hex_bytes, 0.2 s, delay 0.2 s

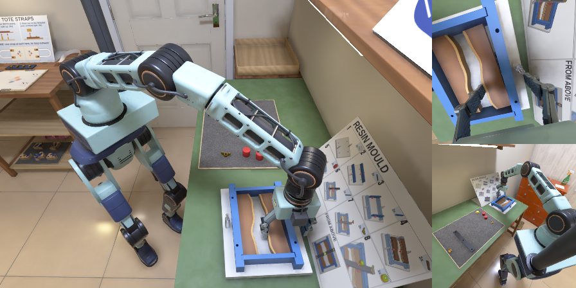R 170 658 311, 0 100 0, 100 0 4, 101. Base. Camera 709, -3 70 72, 100 4 0

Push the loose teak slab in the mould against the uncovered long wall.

80781A805800800800453800800800
